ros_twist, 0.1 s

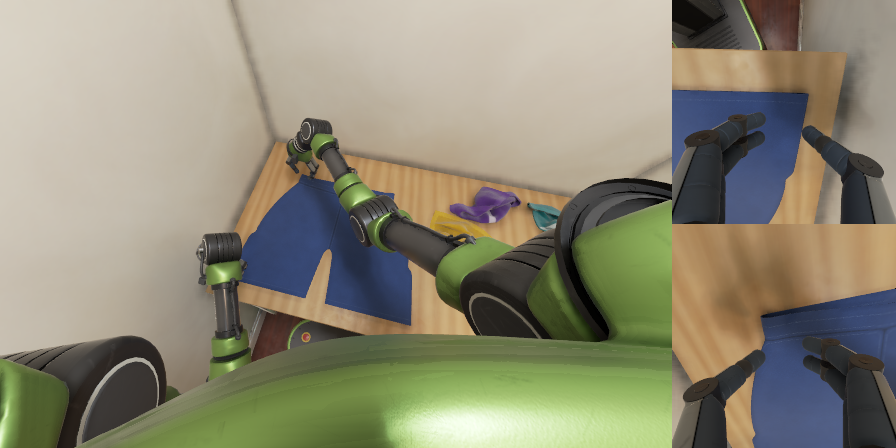R 700 -15 900, 0 0 -100, -52 -85 0, 40, tips 0 -29 145, 12 28 146, -12 28 146. L 379 268 901, -1 0 -100, 50 87 0, 40, tips 0 29 146, 12 -28 146, -12 -28 146. Base. Head -12 64. Camera 95 -12 1662, 43 -9 -90, -21 -98 0

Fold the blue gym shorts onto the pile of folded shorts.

right_twist: {linear: {x: 0.015, y: 0.005, z: -0.081}, angular: {x: 0.09, y: 0.00, z: 0.03}}
right_gripper: {position: 0.042}
right_thumb: {thumb_x: 0.000, thumb_y: 0.000, thumb_z: 0.000}
right_index: {index_x: 0.000, index_y: 0.000, index_z: 0.000}
right_middle: {middle_x: 0.000, middle_y: 0.000, middle_z: 0.000}
left_twist: {linear: {x: 0.008, y: 0.007, z: -0.078}, angular: {x: 0.00, y: 0.00, z: 0.00}}
left_gripper: {position: 0.042}
left_thumb: {thumb_x: 0.000, thumb_y: 0.000, thumb_z: 0.000}
left_index: {index_x: 0.000, index_y: 0.000, index_z: 0.000}
left_middle: {middle_x: 0.000, middle_y: 0.000, middle_z: 0.000}
cmd_vel: {linear: {x: 0.000, y: 0.000}, angular: {z: 0.00}}
head: {pan: 0.00, tilt: 0.00}
